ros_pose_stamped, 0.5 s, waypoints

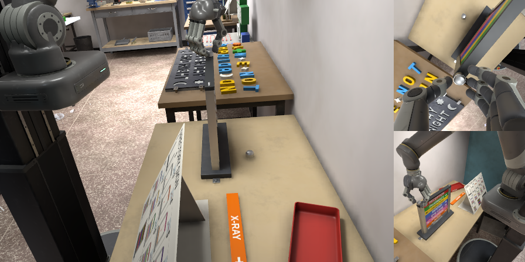R 438 398 344, 0 0 -100, -76 -65 0, 32, tips 0 -28 175, 30 27 177, 0 28 177, -30 28 177. Base. Camera 610 -715 623, -19 86 -48, 98 17 -9
pose: {position: {x: 0.4378, y: 0.3982, z: 0.3440}, orientation: {x: 0.909, y: -0.416, z: 0.000, w: 0.002}}
gripper: {position: 0.0324}
thumb: {thumb_x: 0.0000, thumb_y: -0.0279, thumb_z: 0.1746}
index: {index_x: 0.0303, index_y: 0.0272, index_z: 0.1775}
middle: {middle_x: 0.0000, middle_y: 0.0279, middle_z: 0.1774}
ring: {ring_x: -0.0303, ring_y: 0.0276, ring_z: 0.1772}
base: {forward: 0.0000, left: 0.0000, turn_left: 0.000}

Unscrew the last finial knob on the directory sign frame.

pose: {position: {x: 0.4378, y: 0.3975, z: 0.3406}, orientation: {x: 0.909, y: -0.417, z: 0.000, w: 0.001}}
gripper: {position: 0.0117}
thumb: {thumb_x: 0.0000, thumb_y: -0.0188, thumb_z: 0.1742}
index: {index_x: 0.0303, index_y: 0.0202, index_z: 0.1774}
middle: {middle_x: 0.0000, middle_y: 0.0221, middle_z: 0.1778}
ring: {ring_x: -0.0303, ring_y: 0.0219, ring_z: 0.1776}
